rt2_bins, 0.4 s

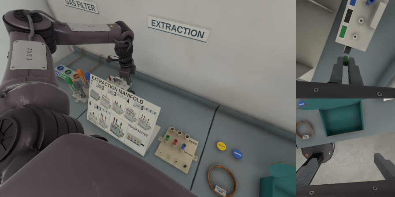R 351 -485 478, 0 0 -100, 0 -100 0, 110. L 487 450 191, 0 0 -100, 92 40 0, 10. Base. Head 36 52. Camera 116 45 726, 50 36 -79, 59 -81 0

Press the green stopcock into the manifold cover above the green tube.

0 128 128 128 128 128 128 0 128 162 124 128 128 128 255 128 128 128 128 128
